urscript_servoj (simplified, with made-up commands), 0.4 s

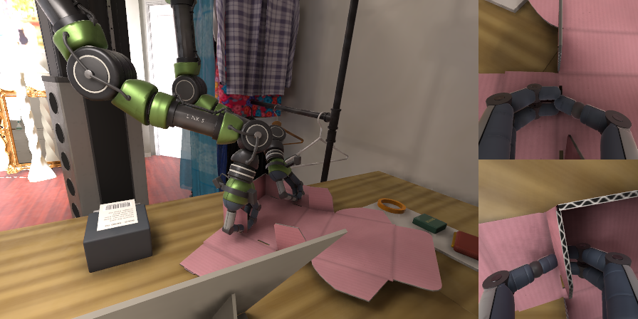R joints -37 21 55 -22 -94 -50, 471 52 817, 0 20 -98, 2 98 20, 0, tips 0 -8 130, 12 7 130, -12 8 130. L joints 26 -4 74 58 -70 26, 517 288 813, 65 -2 -76, -2 -100 0, 0, tips 0 4 127, 12 -6 129, -12 -6 129. Torso joints 768. Base. Camera 755 -370 1174, -55 77 -32, 80 60 4
right: servoj([-0.6485, 0.3629, 0.9547, -0.3819, -1.6344, -0.8672])
right: rq_move(255)
right: set_thumb([0.000, -0.008, 0.130])
right: set_index([0.012, 0.007, 0.130])
right: set_middle([-0.012, 0.008, 0.130])
left: servoj([0.4510, -0.0647, 1.2937, 1.0205, -1.2244, 0.4604])
left: rq_move(255)
left: set_thumb([0.000, 0.004, 0.127])
left: set_index([0.012, -0.006, 0.129])
left: set_middle([-0.012, -0.006, 0.129])
set_torso([0.768])
set_base([0.000, 0.000, 0.0000])

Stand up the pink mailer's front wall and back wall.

right: servoj([-0.6501, 0.3626, 0.9492, -0.3821, -1.6285, -0.8609])
right: set_thumb([0.000, 0.001, 0.124])
right: set_index([0.012, 0.000, 0.126])
right: set_middle([-0.012, -0.002, 0.123])
left: servoj([0.4527, -0.0819, 1.3530, 1.0099, -1.2449, 0.4933])
left: set_thumb([0.000, 0.009, 0.129])
left: set_index([0.012, -0.009, 0.131])
left: set_middle([-0.012, -0.010, 0.131])
